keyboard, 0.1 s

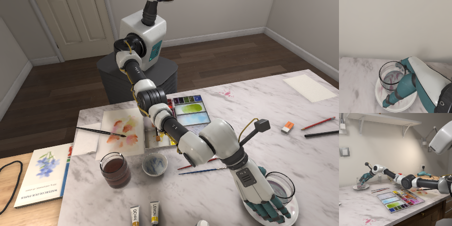R 254 515 207, 66 75 7, 9 1 -100, 96, tips 16 -16 122, 21 103 125, 4 106 126, -13 102 122, -28 98 105. Camera 577, -3 70 71, 100 5 0

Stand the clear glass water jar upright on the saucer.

-
